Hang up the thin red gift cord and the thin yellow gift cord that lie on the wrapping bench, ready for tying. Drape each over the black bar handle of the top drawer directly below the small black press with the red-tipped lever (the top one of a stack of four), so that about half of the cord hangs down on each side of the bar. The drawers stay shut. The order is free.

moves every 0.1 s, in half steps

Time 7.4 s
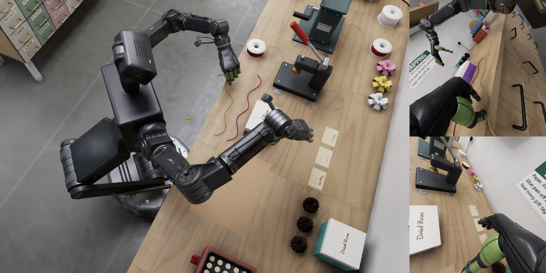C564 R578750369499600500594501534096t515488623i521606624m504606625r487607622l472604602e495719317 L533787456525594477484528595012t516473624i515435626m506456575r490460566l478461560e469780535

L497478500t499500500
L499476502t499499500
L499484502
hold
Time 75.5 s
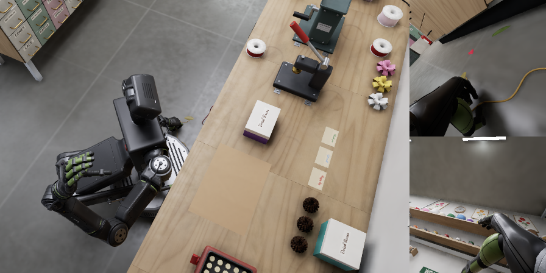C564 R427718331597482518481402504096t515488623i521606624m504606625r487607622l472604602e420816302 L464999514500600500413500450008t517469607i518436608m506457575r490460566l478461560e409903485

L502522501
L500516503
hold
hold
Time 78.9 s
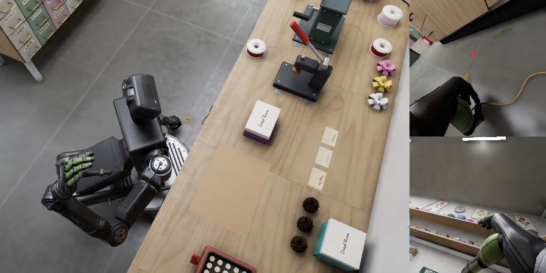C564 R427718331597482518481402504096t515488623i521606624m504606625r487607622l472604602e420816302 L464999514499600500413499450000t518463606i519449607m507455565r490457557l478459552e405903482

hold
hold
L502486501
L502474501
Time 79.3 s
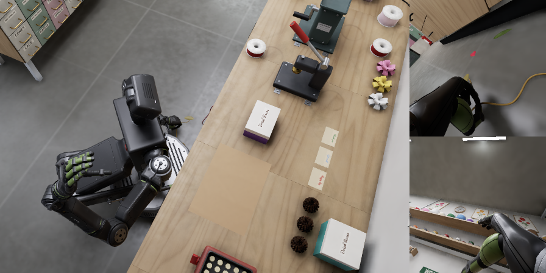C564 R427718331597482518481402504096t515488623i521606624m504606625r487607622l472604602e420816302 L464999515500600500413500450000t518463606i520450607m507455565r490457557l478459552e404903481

L502470501
L502470501e483498470
L502470501
L502470501
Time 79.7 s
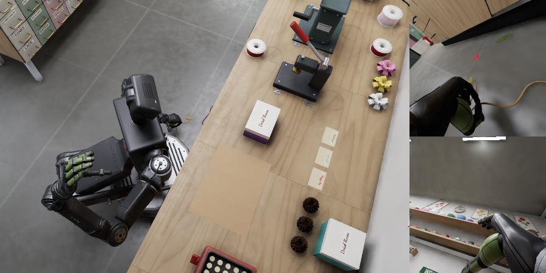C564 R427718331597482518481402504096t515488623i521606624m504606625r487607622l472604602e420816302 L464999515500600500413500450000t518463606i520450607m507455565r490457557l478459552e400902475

L503468502
L504466501
L506460499500504500500
L507456500500506500500
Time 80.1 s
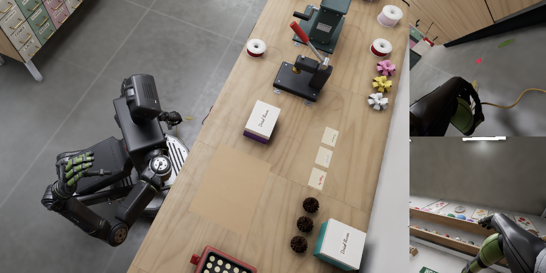C564 R427718331597482518481402504096t515488623i521606624m504606625r487607622l472604602e420816302 L465998515500600500413500450000t518463606i520450607m507455565r490457557l478459552e397901471

L509450502500510500500
L512444501500512500500
L512442501500514500500e462484532
L512442501500514500500e458478551
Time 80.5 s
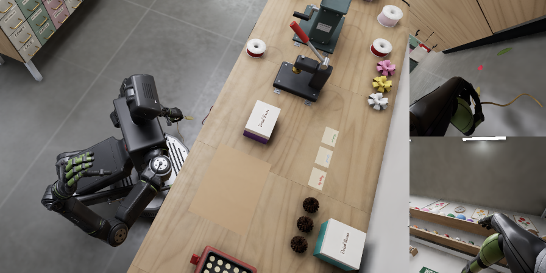C564 R427719330597482518481402504096t515488623i521606624m504606625r487607622l472604602e420816302 L467985515500600500409500459000t518463606i520450607m507455565r490457557l478459552e390899473

L513442502498514499500
L513442499498514499500
L513442499500514500500
L512442501499514502500
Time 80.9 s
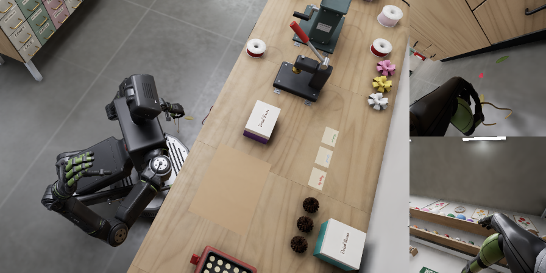C564 R427718331597482518480402504096t515488623i521606624m504606625r487607622l472604602e420816301 L470973515500600500406500467000t518463606i520450607m507455565r490457557l478459552e384895481

L513442502499514502500
L514442501500514500500
L513442499500514500500
L512440501500514500500
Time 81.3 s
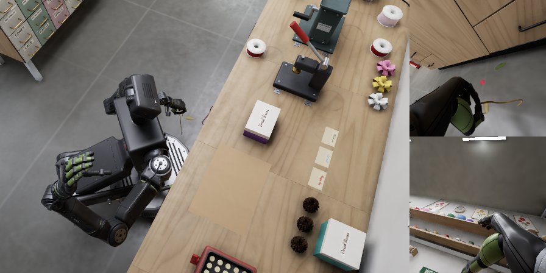C564 R427718331597482518480402504096t515488623i521606624m504606625r487607622l472604602e420816301 L473959515500600500402500479000t518463606i520450607m507455565r490457557l478459552e381892488

L513440502500514500500
L513442502498514499500
L512450501497512500500
L507462500499510502500
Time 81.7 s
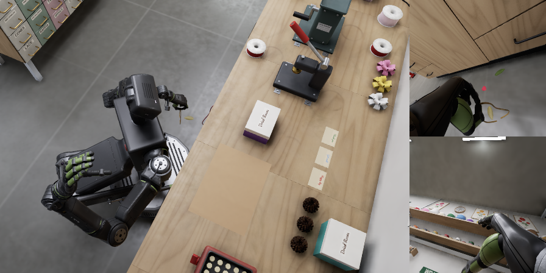C564 R427718331597482518480402504096t515488623i521606624m504606625r487607622l472604602e420816301 L475948515500600500401500488000t518463606i520450607m507455565r490457557l478459552e380888496

L506478502
hold
L502498501
hold
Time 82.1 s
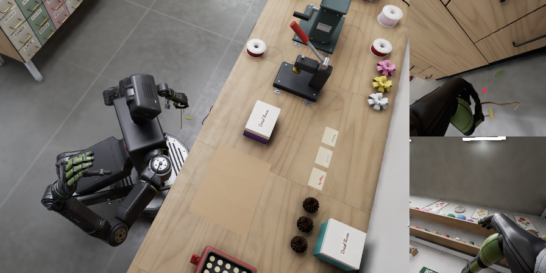C564 R427718331597482518480402504096t515488623i521606624m504606625r487607622l472604602e420816301 L476944515500600500400499491000t518463606i520450607m507455565r490457557l478459552e380888499

L500500500
hold
hold
hold
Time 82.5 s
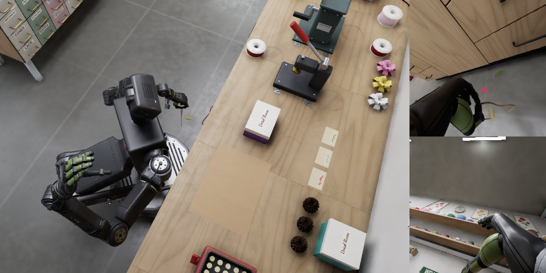C564 R427718331597482518480402504096t515488623i521606624m504606625r487607622l472604602e420816302 L476944515500600500400500491000t518463606i520450607m507455565r490457557l478459552e380888498

hold
hold
hold
hold
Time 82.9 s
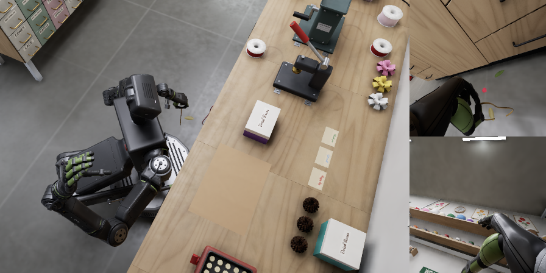C564 R427718331597482518480402504096t515488623i521606624m504606625r487607622l472604602e420816302 L476944515500600500400499491000t518463606i520450607m507455565r490457557l478459552e380888498

hold
hold
hold
hold
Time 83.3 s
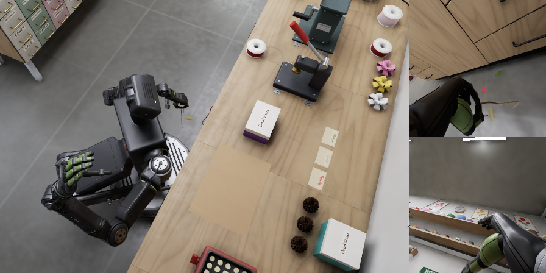C564 R427718331597482518480402504096t515488623i521606624m504606625r487607622l472604602e420816302 L476944515500600500400499491000t518463606i520450607m507455565r490457557l478459552e380888498

hold
hold
hold
hold
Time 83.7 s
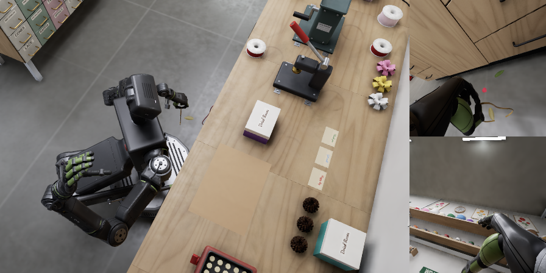C564 R427718331597482518480402504096t515488623i521606624m504606625r487607622l472604602e420816302 L476944515500600500400500491000t518463606i520450607m507455565r490457557l478459552e380888498

hold
hold
hold
hold
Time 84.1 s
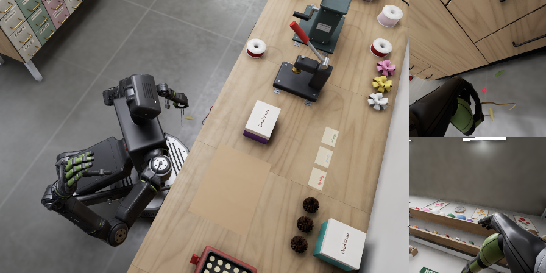C564 R427718331597482518480402504096t515488623i521606624m504606625r487607622l472604602e420816301 L476944515500600500400500491000t518463606i520450607m507455565r490457557l478459552e380888498

hold
hold
hold
hold
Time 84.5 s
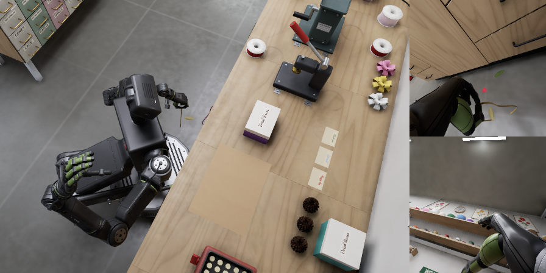C564 R427718331597482518480402504096t515488623i521606624m504606625r487607622l472604602e420816301 L476944515500600500400500491000t518463606i520450607m507455565r490457557l478459552e380888498

hold
hold
hold
hold
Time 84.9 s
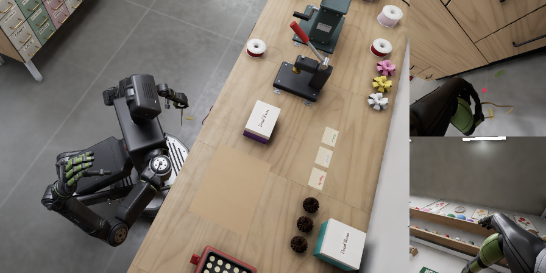C564 R427718331597482518480402504096t515488623i521606624m504606625r487607622l472604602e420816301 L476944515500600500400500491000t518463606i520450607m507455565r490457557l478459552e380888498

hold
R503496500 L500496500
R503488500e499488502 L500488500e498490493
R502476501e499478502 L502478501e499480494
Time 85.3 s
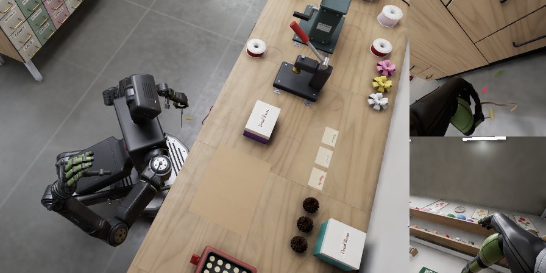C564 R427717330597482518480402504096t515488623i521606624m504606625r487607622l472604602e420815302 L476943515500600500400499491000t518463606i520450607m507455565r490457557l478459552e380887498

R503468502e499468502 L503468500e500468497
R503460502e499462502 L500462500e497460498
R502452501e496454502 L500452500e496456499
R502446501e495450504 L500448500e496456502
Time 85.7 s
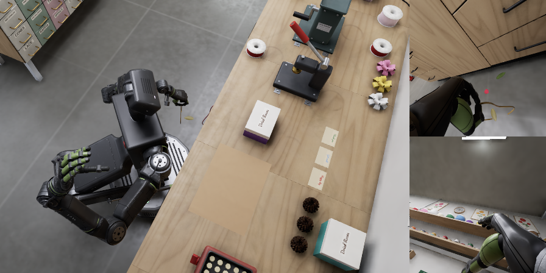C564 R427709331597482518481402504096t515488623i521606624m504606625r487607622l472604602e419806302 L476934515500600500400499491000t518463606i520450607m507455565r490457557l478459552e380879498

R502452501e496456502 L502454501e496458502
R502458501e499460502 L502460501e497458500
R503460500e500462500 L503460500e497458498
R504458501e500460500 L501458498e497456498
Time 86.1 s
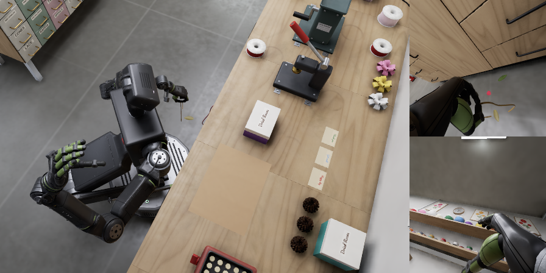C564 R427699331597482518481402504096t515488623i521606624m504606625r487607622l472604602e419797302 L476925515500600500400500491000t518463606i520450607m507455565r490457557l478459552e380870498

R503456502e499458502 L500456500e497456498
R502458501e499460502 L500458500e497456498
R502458501e499460502 L502458501e497456498
R503456500e499458502 L502458501e497456500
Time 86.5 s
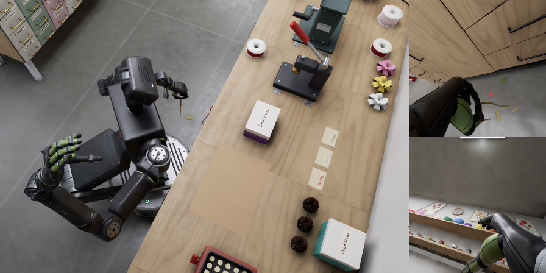C564 R427690331597482518481402504096t515488623i521606624m504606625r487607622l472604602e419787302 L476915515500600500400500491000t518463606i520450607m507455565r490457557l478459552e380861498

R504456501e499458502 L502458501e496456499
R503458502e499460502 L500460500e497458498
R502460501e499462502 L500462500e497458498
R502460501e499460502 L500460500e497458498
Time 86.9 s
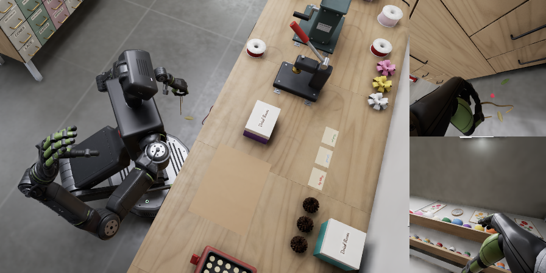C564 R427682331597482518481402504096t515488623i521606624m504606625r487607622l472604602e419778302 L476907515500600500400499491000t518463606i520450607m507455565r490457557l478459552e380852498

R502460501e499460502 L503460500e497458498
R504456501e499458502 L503458500e497456498
R504456501e499458502 L502456501e496454499
R503456502e499458502 L500456500e496456499
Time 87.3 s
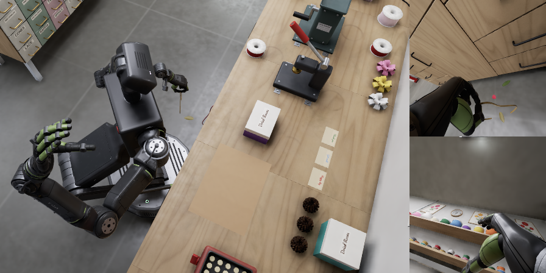C564 R427671331597482518481402504096t515488623i521606624m504606625r487607622l472604602e419769302 L476897515500600500400500491000t518463606i520450607m507455565r490457557l478459552e380842498

R502458501e499460502 L500458500e496458499
R502458501e499460502 L502460501e497458498
R502462501e500462500 L502464501e498458496
R504470501e501470498 L502472501e498460496
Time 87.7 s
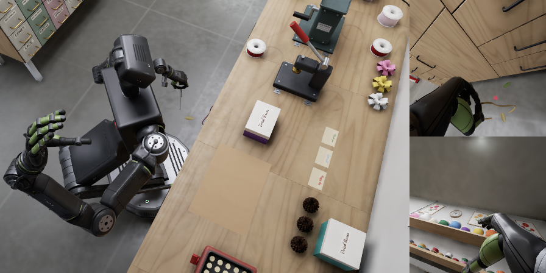C564 R427663331597482518481402504096t515488623i521606624m504606625r487607622l472604602e419760302 L476888515500600500400500491000t518463606i520450607m507455565r490457557l478459552e380833498

R503480500e501480498 L502480501e498472496
R502490501 Le497486498
hold
L500498500
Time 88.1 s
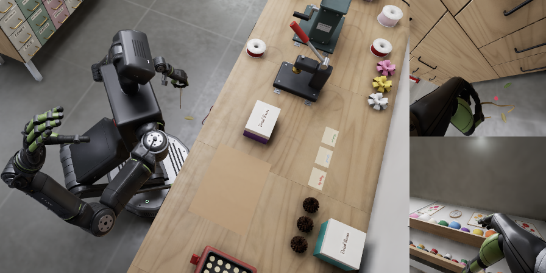C564 R427660331597482518480402504096t515488623i521606624m504606625r487607622l472604602e420758301 L476886515500600500400500491000t518463606i520450607m507455565r490457557l478459552e380830498

hold
hold
hold
hold
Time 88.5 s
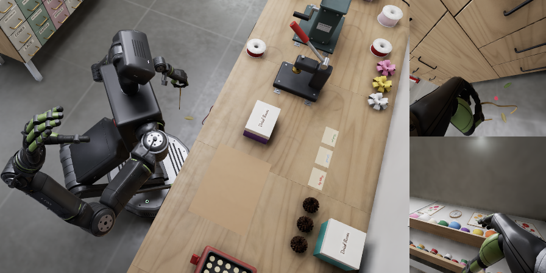C564 R427660331597482518480402504096t515488623i521606624m504606625r487607622l472604602e420758301 L476886515500600500400500491000t518463606i520450607m507455565r490457557l478459552e380830498

hold
hold
hold
hold
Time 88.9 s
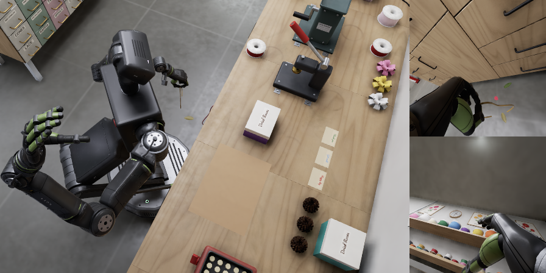C564 R427660331597482518480402504096t515488623i521606624m504606625r487607622l472604602e420758301 L476886515500600500400500491000t518463606i520450607m507455565r490457557l478459552e380830498

hold
hold
hold
hold
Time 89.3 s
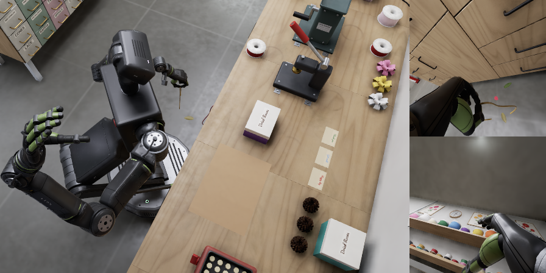C564 R427660331597482518481402504096t515488623i521606624m504606625r487607622l472604602e420758301 L476886515500600500400500491000t518463606i520450607m507455565r490457557l478459552e380830498

hold
hold
hold
hold
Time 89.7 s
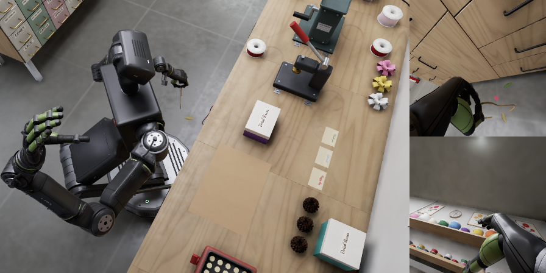C564 R427660331597482518480402504096t515488623i521606624m504606625r487607622l472604602e420758301 L476886515500600500400500491000t518463606i520450607m507455565r490457557l478459552e380830498

hold
hold
hold
hold
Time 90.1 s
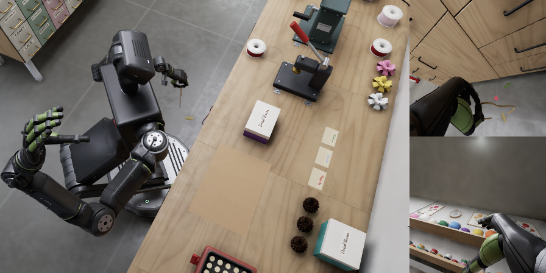C564 R427660331597482518480402504096t515488623i521606624m504606625r487607622l472604602e420758301 L476886515500600500400500491000t518463606i520450607m507455565r490457557l478459552e380830498

hold
hold
hold
hold
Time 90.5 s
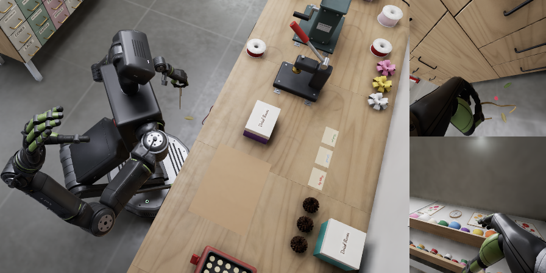C564 R427660331597482518481402504096t515488623i521606624m504606625r487607622l472604602e420758301 L476886515500600500400500491000t518463606i520450607m507455565r490457557l478459552e380830498

hold
hold
hold
hold
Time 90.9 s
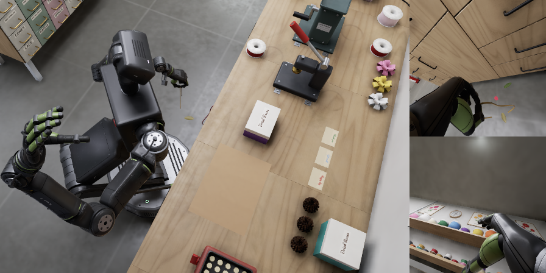C564 R427660331597482518480402504096t515488623i521606624m504606625r487607622l472604602e420758301 L476886515500600500400500491000t518463606i520450607m507455565r490457557l478459552e380830498

hold
hold
hold
hold
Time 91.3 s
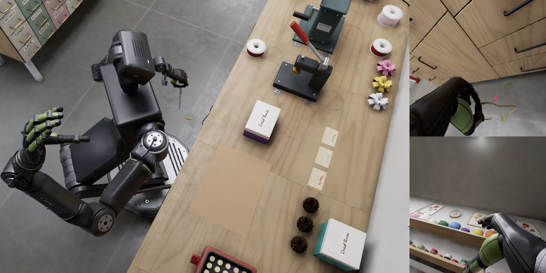C564 R427660331597482518480402504096t515488623i521606624m504606625r487607622l472604602e420758301 L476886515500600500400500491000t518463606i520450607m507455565r490457557l478459552e380830498

hold
hold
hold
hold
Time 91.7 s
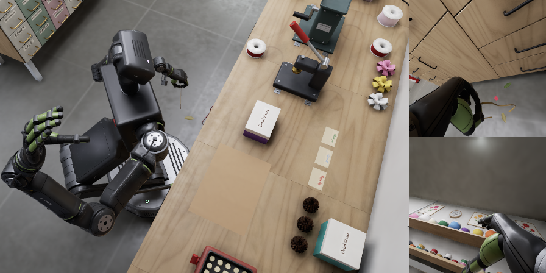C564 R427660331597482518481402504096t515488623i521606624m504606625r487607622l472604602e420758301 L476886515500600500400500491000t518463606i520450607m507455565r490457557l478459552e380830498

hold
hold
hold
hold
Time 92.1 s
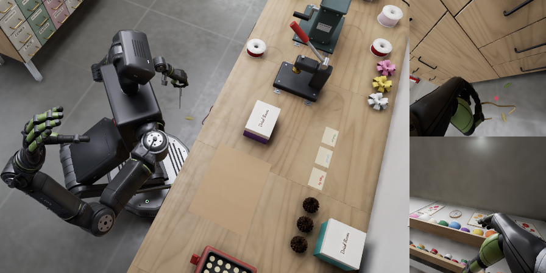C564 R427660331597482518480402504096t515488623i521606624m504606625r487607622l472604602e420758301 L476886515500600500400500491000t518463606i520450607m507455565r490457557l478459552e380830498

hold
hold
hold
hold
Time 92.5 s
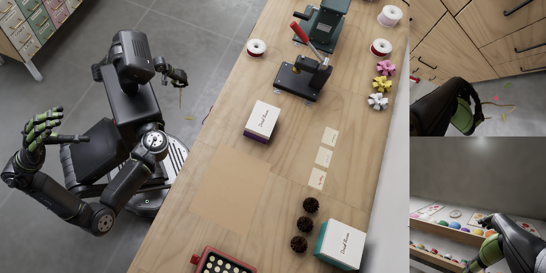C564 R427660331597482518480402504096t515488623i521606624m504606625r487607622l472604602e420758301 L476886515500600500400500491000t518463606i520450607m507455565r490457557l478459552e380830498

hold
hold
hold
hold
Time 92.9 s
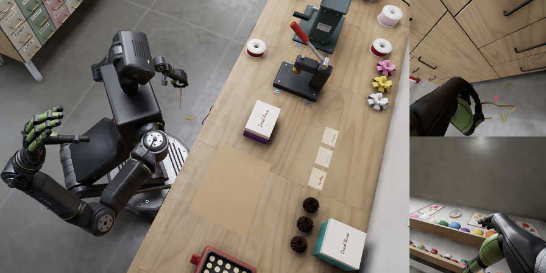C564 R427660331597482518481402504096t515488623i521606624m504606625r487607622l472604602e420758301 L476886515500600500400500491000t518463606i520450607m507455565r490457557l478459552e380830498

hold
hold
hold
hold
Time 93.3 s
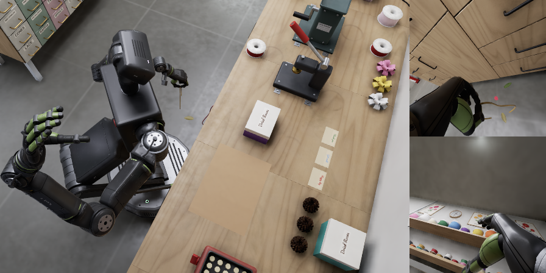C564 R427660331597482518480402504096t515488623i521606624m504606625r487607622l472604602e420758301 L476886515500600500400500491000t518463606i520450607m507455565r490457557l478459552e380830498

hold
hold
hold
hold
